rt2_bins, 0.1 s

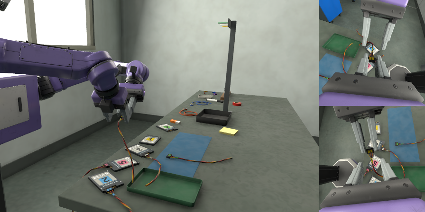R 566 33 182, -6 59 -81, 99 10 0, 50. L 560 92 181, 9 -79 -61, -99 -11 1, 23. Camera 915 -652 409, -28 93 -24, 95 30 3

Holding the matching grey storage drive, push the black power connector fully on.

0 128 128 128 128 128 128 120 128 128 128 128 128 128 254
